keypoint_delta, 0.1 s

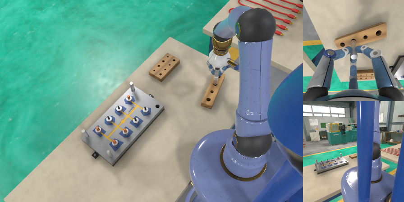R 185 1009 773, 0 100 0, -96 0 -26, 12, tips 0 -13 146, 12 6 147, -13 7 146. Base. Camera 1965, -9 84 54, 99 10 0

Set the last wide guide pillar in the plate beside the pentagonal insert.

R478479491490499497512499505t500514492i479488486m520488487
